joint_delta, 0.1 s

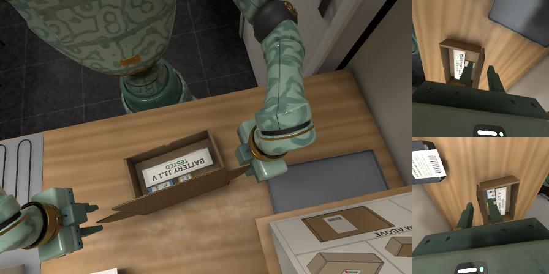R joints 75 22 -48 71 119 -137 0, 576 -164 1038, -2 18 -98, -100 0 2, 33. L joints 73 23 -45 70 117 -138 -4, 579 186 1025, -2 -17 -99, 100 -2 -2, 33. Torso joints 356. Base. Camera 681 84 1578, -33 6 -94, 35 94 -6

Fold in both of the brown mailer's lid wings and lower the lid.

R466488512495448528462500 L475494507503464523480500 B500500500
